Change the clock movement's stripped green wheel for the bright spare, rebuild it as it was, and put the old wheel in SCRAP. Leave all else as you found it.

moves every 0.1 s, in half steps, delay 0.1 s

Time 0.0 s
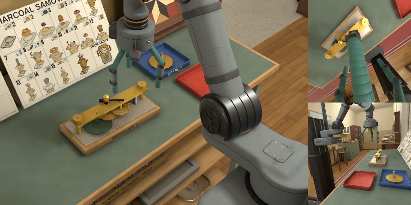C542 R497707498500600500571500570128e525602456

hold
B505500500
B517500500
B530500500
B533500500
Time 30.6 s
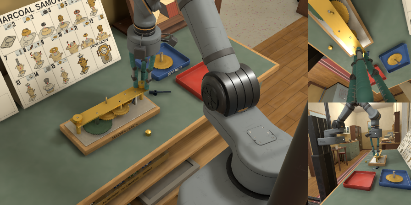C542 R503729523500600500407500538025e524615486

R502500501500476500500
hold
R500500500500508500500
R500500500500550500500
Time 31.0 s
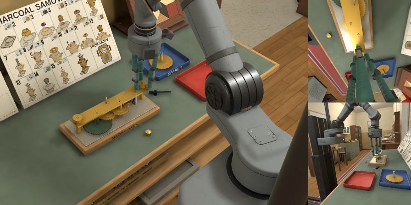C542 R504729523500600500404500529034e525615486

R500500500500594500500
R500500500500614500500
R500500500500618500500
R500500500500618500500
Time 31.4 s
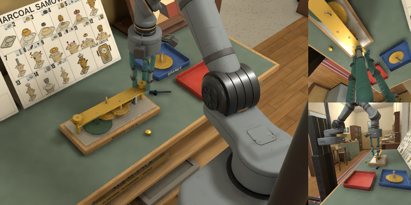C542 R504729523500600500453500588034e523614485

R500500500500618500500
R500500500500618500500
R500500500500618500500
R500500500500618500500
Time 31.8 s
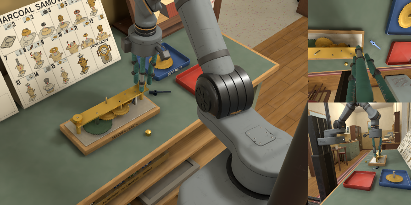C542 R504729523500600500540500592034e522615484

R500500500500618500500
R500500500500616500500
R500500500500618500500
R500500500500618500500
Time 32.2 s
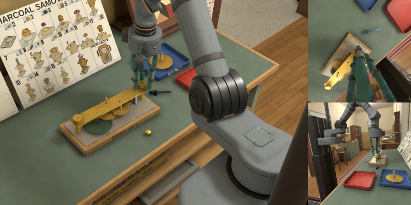C542 R504729523500600500596500527034e520615483

R498500499500616500500
R500500500500618500500
R500500500500618500500
R500500500500618500500e490512486
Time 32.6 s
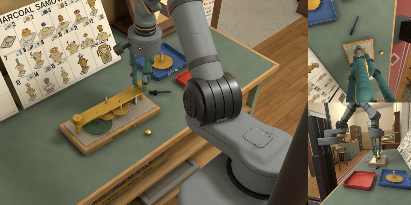C542 R504729523500600500587500451034e519616481

R500500500500618500500
R498500499500618500500
R500500500500616500500
R502500501500616500500
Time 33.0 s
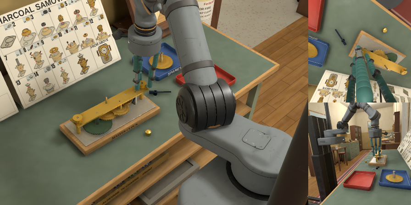C542 R503729523499600500517500402034e518618479

R500500500498618499500
R498500499498618499500
R500500500501610498487
R500500500501568498500
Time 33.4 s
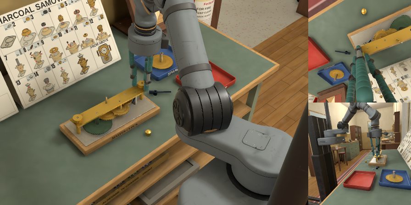C542 R503729523500600500435499424034e517620477

R500500500500524500500
hold
hold
R500500500500498500493
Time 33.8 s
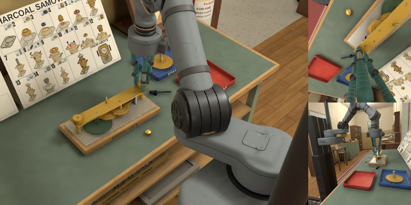C542 R503729523500600500421500439026e517621477

R500500500500500500504
hold
hold
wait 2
R499500502500450500500
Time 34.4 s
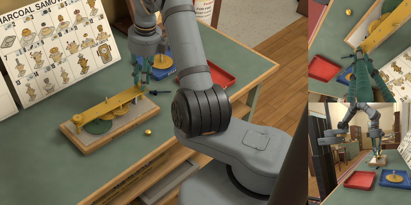C542 R503729523500600500424500435025e517620477

R499500502500400500500
R500500500500384500500
R500500500500384500500
R500500500500382500500
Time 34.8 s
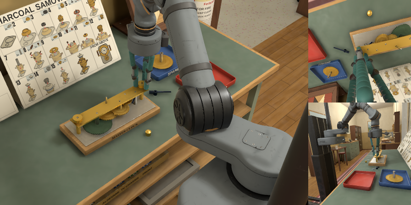C542 R503729523500600500501500400025e517619479

R500500500502382501500
R500500500502382501500
R502500501500382500500
R502500501500382500500
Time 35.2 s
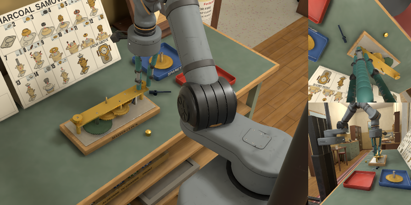C542 R503729523500600500571500429025e518617480

R502500501500382500500
R502500501500382500500
R502500501500382500500
R502500501500382500500
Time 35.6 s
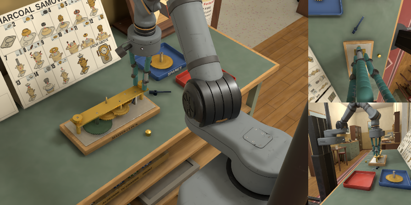C542 R503729523500600500598500522025e519616482

R502500501500382500500
R502500501500382500500
R503500502502382501500
R503500502502382501500
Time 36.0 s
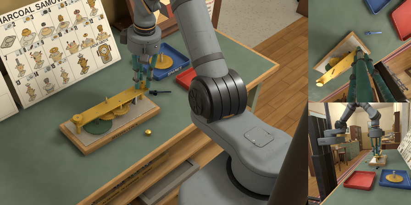C542 R503729523500600500544500590025e521615484

R503500502500382500500
R502500501501382498500
R502500501500384500500
R501500503500384500500
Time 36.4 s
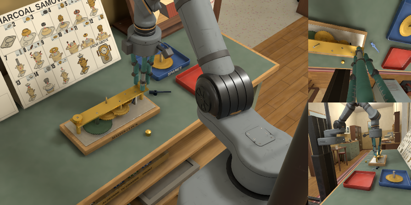C542 R503729523500600500459500591025e523615485

R501500503502382501500
R501500503502382501500
R501500503502390501510
R501500503500430500509
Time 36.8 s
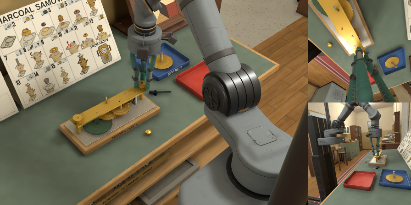C542 R504729523500600500405500532028e525615486

hold
hold
R498500499502508501500
R500500500502550501500
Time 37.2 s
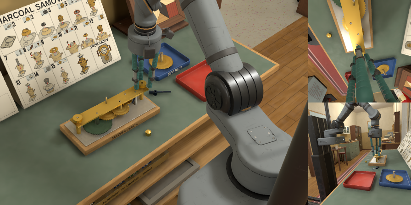C542 R503729523500600500404500529035e525615486

R500500500500594500500
R500500500498614499500
R498500499498618499500
R500500500500620500500
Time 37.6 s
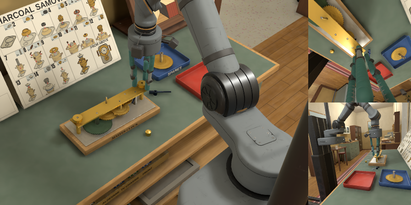C542 R503729523500600500453500588035e523615485

R500500500500618500500
R500500500500618500500
R500500500500618500500
R500500500500618500500
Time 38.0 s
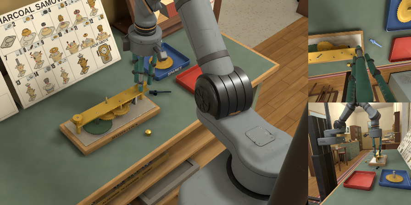C542 R503729523500600500539500592035e522615484

R500500500500618500500
R500500500500618500500
R500500500498618499500
R500500500498618499500
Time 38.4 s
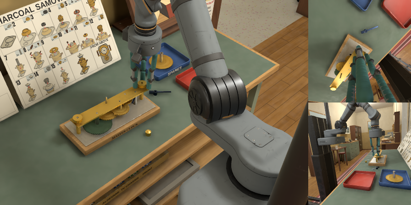C542 R503729523500600500599500516035e520615483

R500500500500616500500
R500500500501616498500
R500500500501618498500
R500500500500618500500
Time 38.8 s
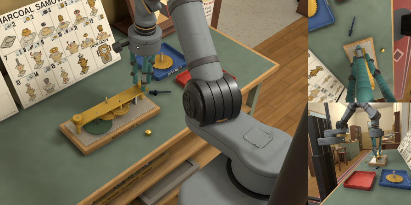C542 R504729523500600500582500442035e519617481

R500500500500618500500
R500500500500618500500
R500500500500618500500
R500500500500618500500
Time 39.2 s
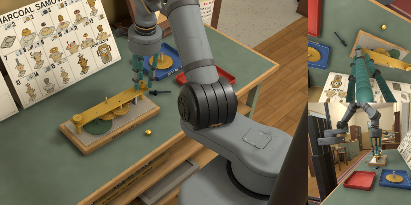C542 R504729523499600500495500400035e518618480

R500500500501616498500
R498500499501616498500
R498500499500610500486
R500500500500568500500
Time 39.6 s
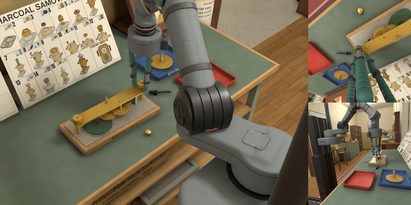C542 R503729523500600500428500430033e517619478

R502500501500524500500
hold
R502500501
hold
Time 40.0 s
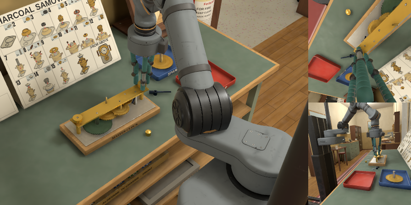C542 R503729523500600500421500438026e517620478

R502500501500492500493
R502500501500450500504
R502500501500406500500
R502500501501386498500
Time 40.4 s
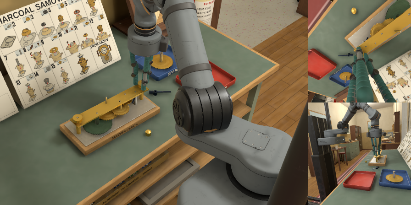C542 R503729523500600500448500415025e517619478

R502500501501382498500
R502500501500380500500
R502500501500380500500
R502500501500380500500
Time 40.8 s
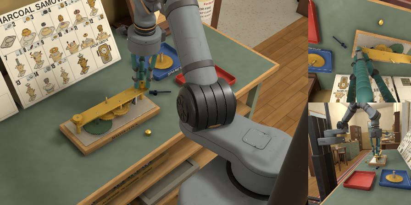C542 R503729523500600500543500410025e518617480

R502500501500380500500
R502500501500382500500
R502500501500382500500
R502500501502380501500
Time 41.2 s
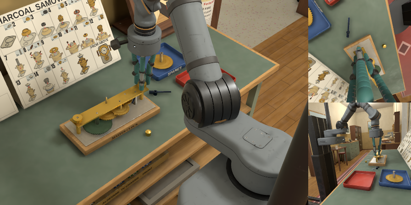C542 R503729523500600500597500477025e519616482

R502500501502380501500
R501500503501380498500
R501500503501380498500
R501500503500380500500
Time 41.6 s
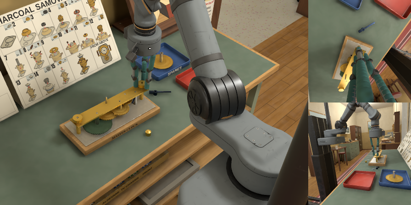C542 R503729523500600500585500552025e521615483

R501500503500382500500
R501500503502382501500
R501500503502380501500
R501500503500380500500
